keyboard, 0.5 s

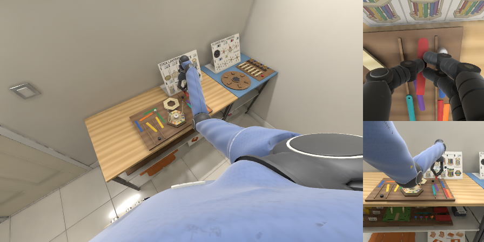R 22 787 897, 1 100 -1, 88 0 48, 0, tips 0 -10 176, 15 9 178, -15 9 178. Base. Head -20 55. Camera 879, 0 82 57, 100 0 0

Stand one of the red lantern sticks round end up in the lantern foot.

> d27 r38 s11
